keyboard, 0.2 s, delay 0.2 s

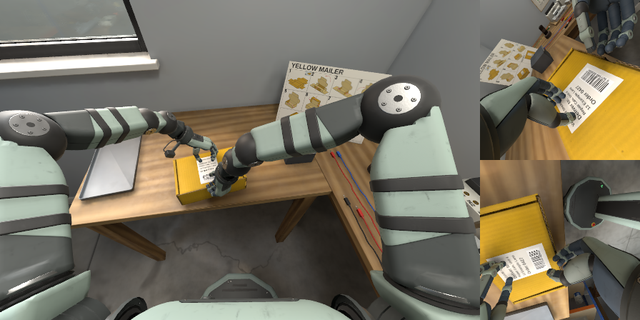R -90 506 318, -64 50 58, 20 84 -51, 16, tips 13 25 104, 18 53 106, 4 54 105, -11 54 102. L -127 529 422, 1 100 -5, -98 0 -20, 32, tips 13 -17 105, 17 -62 106, 3 -62 105, -10 -63 102. Base. Head -1 52. Camera 624, 0 79 62, 100 0 0

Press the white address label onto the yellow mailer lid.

R> d39 r14 w10 z14 L> d4 f11 s12 z6 thumb 0 1 0 index 0 -1 0 middle 0 -1 0 ring 0 -2 0
